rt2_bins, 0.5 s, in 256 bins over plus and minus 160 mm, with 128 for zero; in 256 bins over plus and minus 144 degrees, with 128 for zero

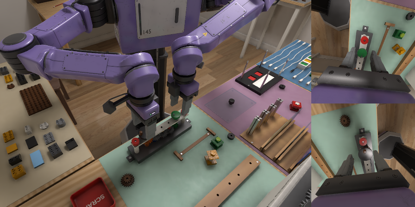R 472 -176 935, 0 0 -100, -94 -33 0, 60. L 416 -31 927, 0 0 -100, 94 33 0, 46. Base. Camera 829 -254 1404, -67 22 -71, 31 95 0

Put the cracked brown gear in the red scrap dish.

0 182 75 111 128 128 129 80 108 208 129 128 128 128 131 128 128 128
